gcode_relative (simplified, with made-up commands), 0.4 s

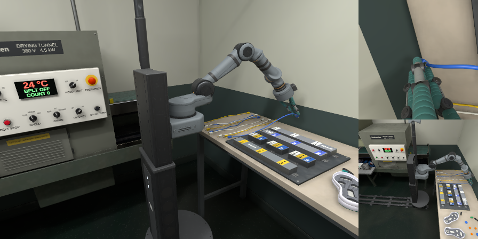R 782 -125 974, 55 -20 -81, -78 -47 -42, 16. Base. Camera -355 -874 1385, 39 86 -34, 90 -43 -5

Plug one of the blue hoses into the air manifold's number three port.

G91 G1 X-54.4 Y-72.3 Z-2.9 A-7.2 B20.9 C3.4 S0.0
